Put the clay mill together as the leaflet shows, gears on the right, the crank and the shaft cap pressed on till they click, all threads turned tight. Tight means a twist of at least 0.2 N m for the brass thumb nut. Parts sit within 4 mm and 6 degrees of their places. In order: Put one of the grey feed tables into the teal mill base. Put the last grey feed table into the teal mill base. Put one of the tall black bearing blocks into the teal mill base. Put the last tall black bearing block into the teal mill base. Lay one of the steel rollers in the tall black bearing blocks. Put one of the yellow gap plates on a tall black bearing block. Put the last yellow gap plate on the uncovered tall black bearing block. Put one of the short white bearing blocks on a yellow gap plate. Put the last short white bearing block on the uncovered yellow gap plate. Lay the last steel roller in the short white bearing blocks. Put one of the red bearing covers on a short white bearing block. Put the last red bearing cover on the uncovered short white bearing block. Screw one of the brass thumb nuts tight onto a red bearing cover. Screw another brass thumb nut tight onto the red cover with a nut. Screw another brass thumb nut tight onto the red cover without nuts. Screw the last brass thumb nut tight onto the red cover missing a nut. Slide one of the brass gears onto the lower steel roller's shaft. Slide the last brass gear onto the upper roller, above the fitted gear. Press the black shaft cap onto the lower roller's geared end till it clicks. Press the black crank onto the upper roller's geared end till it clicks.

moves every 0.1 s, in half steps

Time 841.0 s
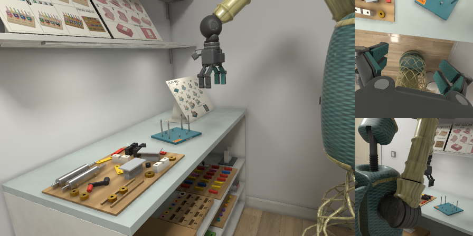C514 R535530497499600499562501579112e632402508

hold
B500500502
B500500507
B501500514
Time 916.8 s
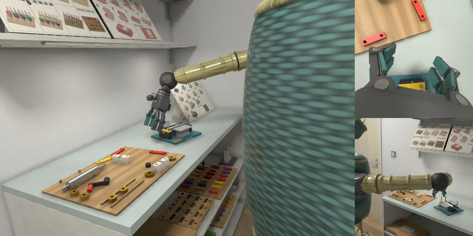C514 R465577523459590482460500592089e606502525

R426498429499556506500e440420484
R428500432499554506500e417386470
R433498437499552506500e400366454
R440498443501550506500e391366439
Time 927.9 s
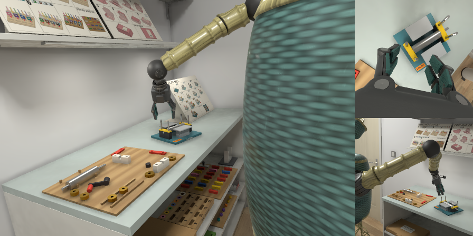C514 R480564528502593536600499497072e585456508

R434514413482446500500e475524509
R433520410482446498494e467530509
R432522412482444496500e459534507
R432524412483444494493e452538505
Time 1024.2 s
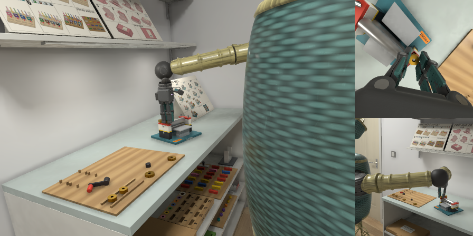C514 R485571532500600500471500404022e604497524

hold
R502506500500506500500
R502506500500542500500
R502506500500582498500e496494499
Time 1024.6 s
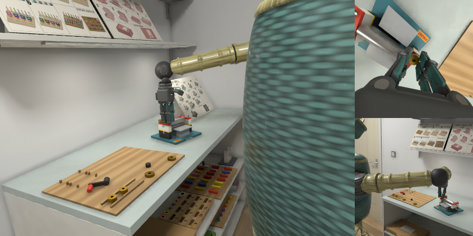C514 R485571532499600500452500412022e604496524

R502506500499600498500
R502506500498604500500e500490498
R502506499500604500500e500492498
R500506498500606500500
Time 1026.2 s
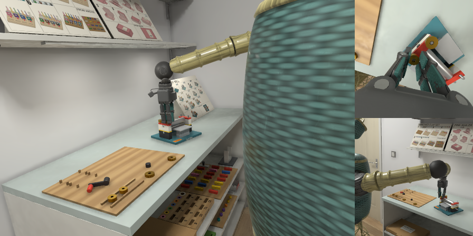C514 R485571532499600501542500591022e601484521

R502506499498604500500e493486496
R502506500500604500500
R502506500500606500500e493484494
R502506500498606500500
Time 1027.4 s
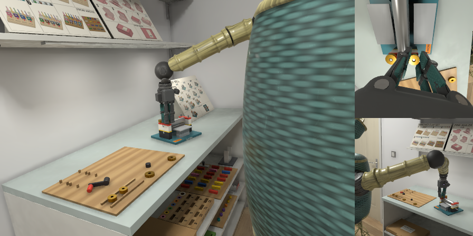C514 R485571532499600500537500407022e596470516

R504506501500552498509
hold
R499498498
R499498498500500500500
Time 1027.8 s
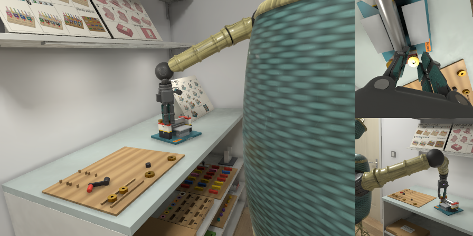C514 R486572532500600500523500403031e595468515

hold
R500500500
hold
hold
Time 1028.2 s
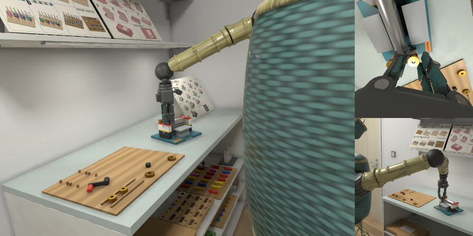C514 R486572532500600500523500403031e595468515

R499498498500456500500e506516508
R498500500500412500500
R500502500500394500500e511530513
R498500500500394500500
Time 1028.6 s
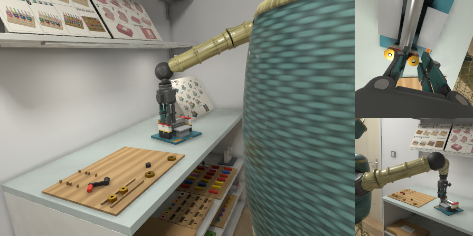C514 R485572532500600500575500434031e597472517

R500500498500394500500e510526511
R498498500500394500500e510528511
R500500500500394500500e510528511
R500500500500396500500e508522508
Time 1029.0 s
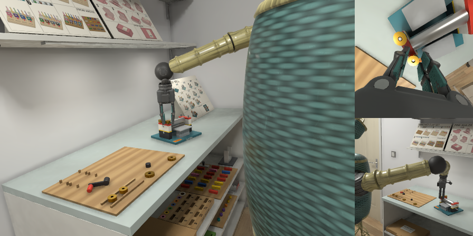C514 R485572532500600500600500507031e599478519

R500498498500394500500e509518506
R499500498500394500500e504524507
R498500500502394500500
R500500500502394500500e507518506
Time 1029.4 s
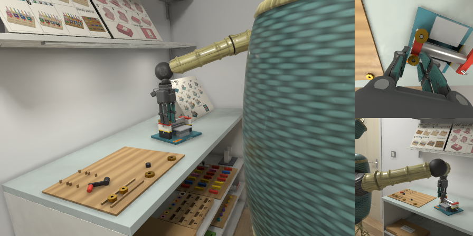C514 R485572532500600500565500576031e600482521

R500500498500394500500e509520506
R500500498500394500500e507520506
R498500500500394500500e503518505
R498500500500394498500e503518505
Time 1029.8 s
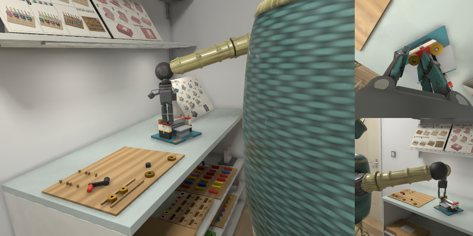C514 R485572532500600500492500600031e601486522

R500498500500396500500
R500500498500398500500e505516503
R500500498502400500500
R500500500502400500500e505514503
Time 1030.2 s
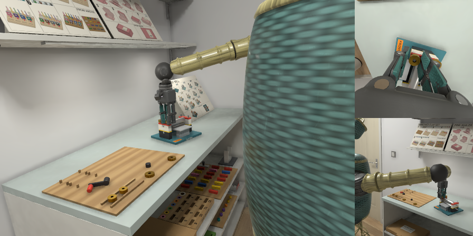C514 R486572532500600500425500567031e602489523

R498498500500398500500e501518504
R499500498500398500500
R499500498500398500500e503514503
R500498500500400500500
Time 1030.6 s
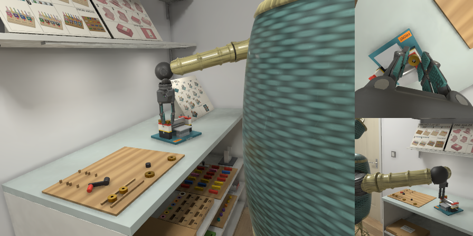C514 R485572532500600500400500497031e603492523

R500500500500418500482e501512502
R500500500500456500500
hold
hold
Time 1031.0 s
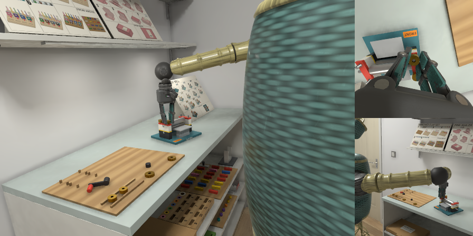C514 R485572532500600499405500469022e603494524

R502500499500520500500
R502500499500560500500e502492499
R502500499500590500500e500490498
R502500500500602500500e500490498
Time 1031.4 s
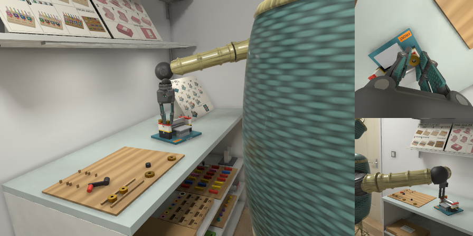C514 R485572532499600500401499515021e603492523

R502500500500604500500
R502500500500604500500e497486497
R502500500500604500500
R502500500500604500500e499488498
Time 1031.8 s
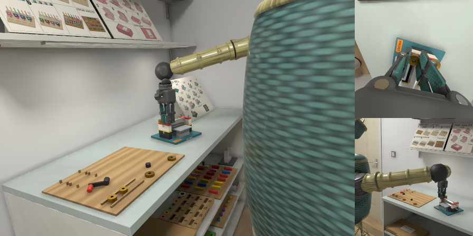C514 R485572532499600500438499579021e602489523

R502500500500604500500
R502500500500604500500e499484496
R502500500500604500500e497490497
R500500500500602500500
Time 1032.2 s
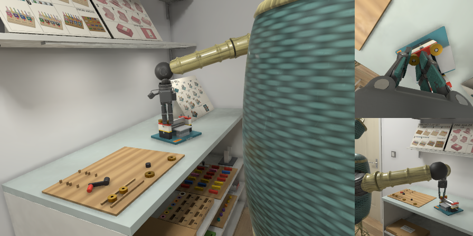C514 R485572532500600501510499600021e601487522

R502500500500604500500e495480495
R502500500500608500500e497484495
R502500500500608500500
R502500500500608500500e495482495
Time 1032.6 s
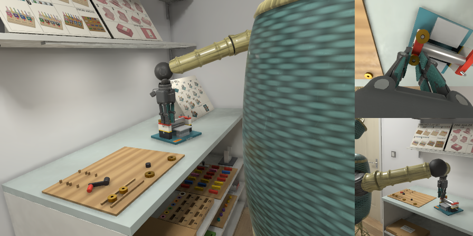C514 R485572532500600501577499564021e600482521

R502500500500608500500
R502500500500608500500e497478493
R502500499500608502500
R502500499500608502500e496480493
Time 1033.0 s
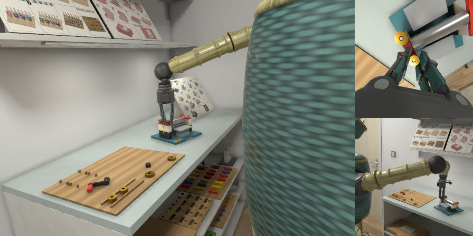C514 R485572532500600500600500490021e598478519

R502500499500608500500e496482493
R502500499500608500500
R504500501500608500500e494474490
R504500501500608500500
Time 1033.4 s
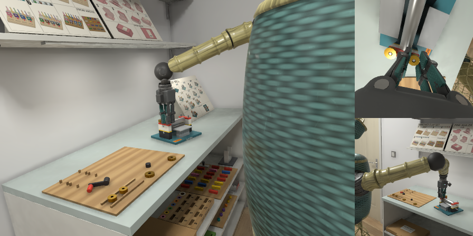C514 R485572532500600500563500422021e597473517

R502500499500608500510e490474489
R504500501500578500509
R504498501500534500500
R498498500
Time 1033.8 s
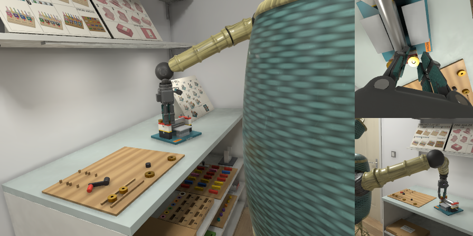C514 R486572532500600500523500403031e595469516

hold
R499500498
hold
hold
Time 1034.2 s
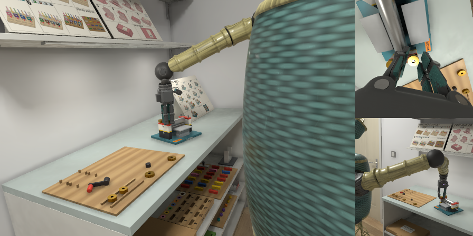C514 R486572532500600500523500403031e595469516

hold
R498500500500456500500e507514506
R498498500500412500500e510524511
R500500500500396500500e511530513
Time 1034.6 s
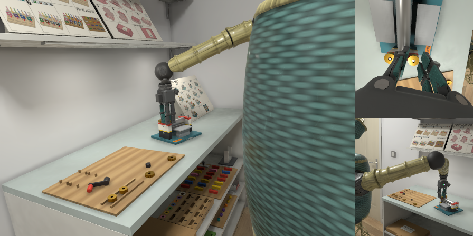C514 R485571532500600500561500421031e596471517

R500500500500394500500
R500500498500394500500e510526511
R500498498500394500500
R500500498500394500500e508524508
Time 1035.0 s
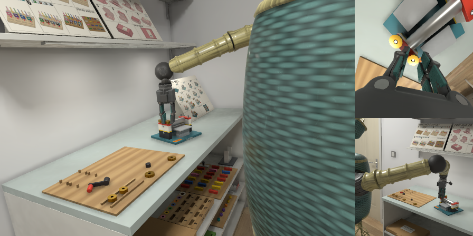C514 R486572532500600500599500488031e598477519

R500500500502394500500e508526508
R500500500500396500500
R498500500500396500500e504520507
R498498500500394500500e504522507
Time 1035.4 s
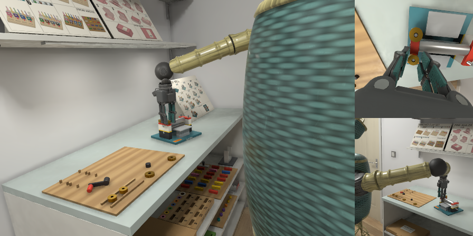C514 R485572532500600500579500561031e600481520

R499500498500394500500e507520506
R499500498500394500500e505520505
R498498500502396500500
R500500500502398500500e505518505
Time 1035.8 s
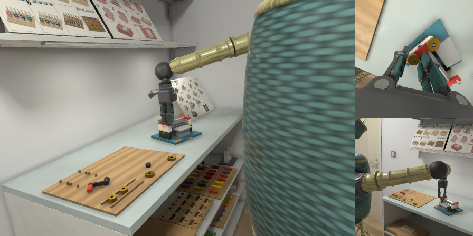C514 R485572532500600501512500599031e601485522

R500500498500398500500
R500500500500400500500e503520505
R500500500500398500500
R500500498500398500500e505514503
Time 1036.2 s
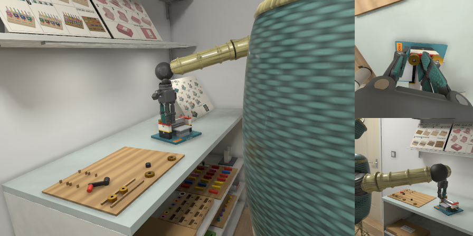C514 R485572532500600500440500580031e602489523

R499498498500400500500e505514503
R499500498502400500500
R500500500502398500500e503514503
R500500500500398500500
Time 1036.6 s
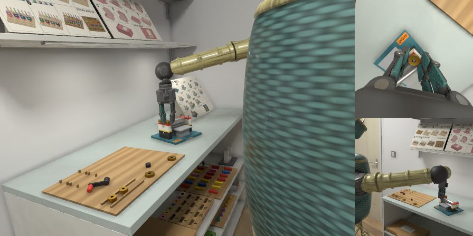C514 R485572532499600500401499517031e603492523

R500500500500400500500e503514503
R498498500500416500482
R499500498500452500500
hold
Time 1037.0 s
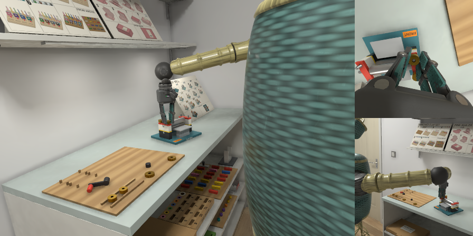C514 R485572532500600499405499469022e603493524

R500500498
R500500498500516500500e502502500
R500500498500556500500e500500500
R500500498500588500500
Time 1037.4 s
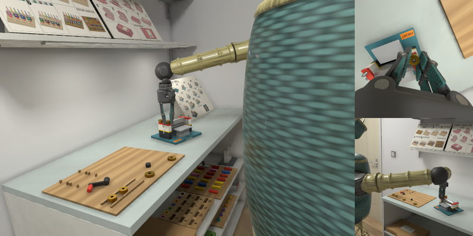C514 R485572532499600500400499495021e603493524

R500500498500600500500e499488498
R500500498500602500500
R500500498500602500500e499488498
R500500498500602500500
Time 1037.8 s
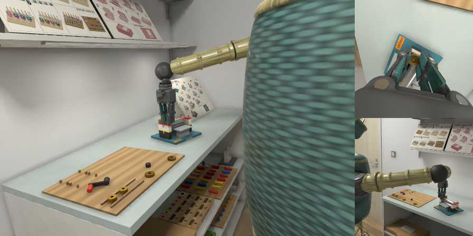C514 R485572532499600500424499565021e603490523

R500500498500602500500e497488497
R500500498500602500500
R500500498498602500500e497488497
R500500500498602500500e497490497
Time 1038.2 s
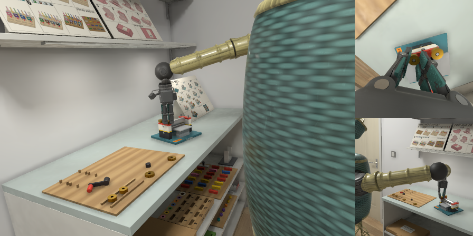C514 R485572532500600501490499599021e602487522

R500500500500600500500
R500500500500602500500e499484496
R500500500500604500500
R500500500500606500500e499484496
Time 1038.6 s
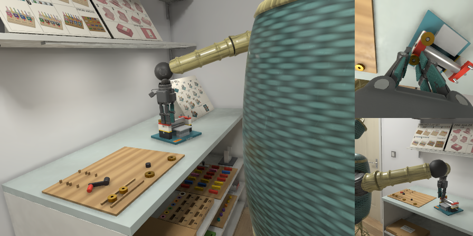C514 R485572532500600501562499579021e600483521

R500500500500606500500
R502500500500606502500e499484496
R502500500500606502500
R504500501500606500500e497480493
